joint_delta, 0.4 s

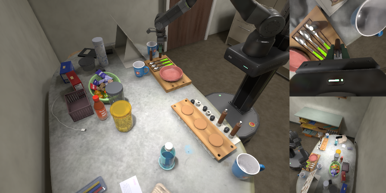R joints 35 63 65 0 52 -5, 522 -410 95, -1 0 -100, -51 -86 0, 21. Torso joints 514. Base. Camera 1053 553 748, -25 -64 -73, -91 41 -5

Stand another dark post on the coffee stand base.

R500500500499500501515
